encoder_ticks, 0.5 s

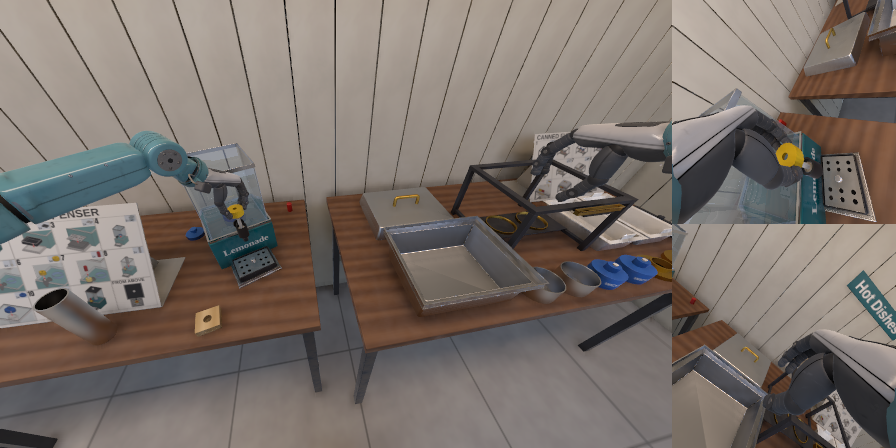R joints 74 67 -37 108 72 -71 19, 553 -337 403, 30 8 -95, 92 25 31, 47, tips 15 16 125, 21 78 126, 4 78 125. L joints 97 57 -89 84 82 -54 13, 611 334 240, 0 0 -100, -96 29 0, 32, tips 15 -22 124, 21 -69 125, 4 -70 125. Torso joints 299. Base. Head 6 40. Camera 156 9 604, 76 9 -65, 11 -99 0
2895,2812,1624,3279,2868,1244,2270,47,15,16,125,21,78,126,4,78,125,3147,2699,1034,3006,2978,1436,2191,32,15,-22,124,21,-69,125,4,-70,125,299,0,0,2048,2121,2507

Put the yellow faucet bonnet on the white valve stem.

2895,2813,1624,3279,2868,1244,2270,47,15,16,125,21,78,126,4,78,125,3124,2697,1002,2992,2991,1494,2184,18,16,-38,120,20,-59,122,4,-63,123,300,0,0,2048,2121,2507
